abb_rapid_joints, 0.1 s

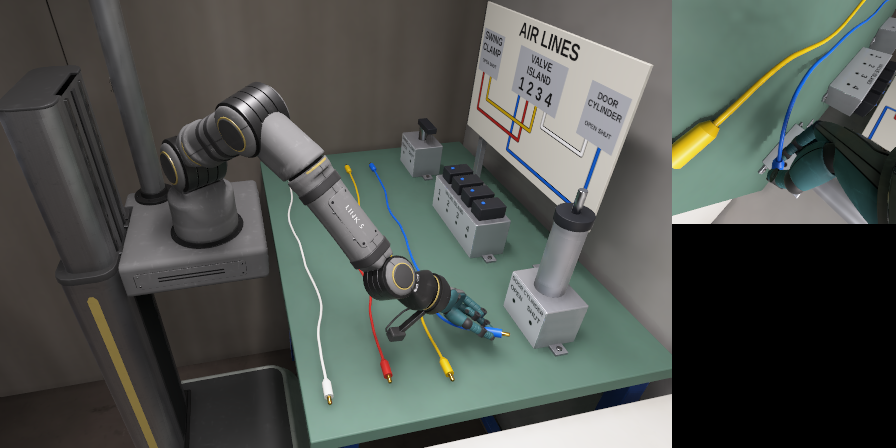R joints 61 49 15 92 -91 -33 -40, 521 -369 48, 66 -61 -43, 53 79 -31, 4, tips 13 28 104, 13 50 105, 6 38 53. Torso joints 575. Base. Camera 154 -848 655, 17 80 -58, 98 -21 0
MoveAbsJ [60.9,48.9,14.6,91.5,-90.7,-32.6,-40.0], vmax, fine, tool0;
g_MoveTo 3.7;
Set_thumb [13.3,27.9,104.3];
Set_index [13.5,50.4,105.2];
Set_middle [5.5,38.0,52.6];
Set_torso [575.1];
Set_base [0.0,0.0,0.0];

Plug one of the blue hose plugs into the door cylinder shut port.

MoveAbsJ [56.5,49.9,9.0,85.3,-106.2,-38.3,-30.4], vmax, fine, tool0;
g_MoveTo 0.0;
Set_thumb [13.4,35.4,102.2];
Set_index [14.4,42.0,102.8];
Set_middle [5.5,38.1,52.5];
Set_base [0.1,0.0,0.0];
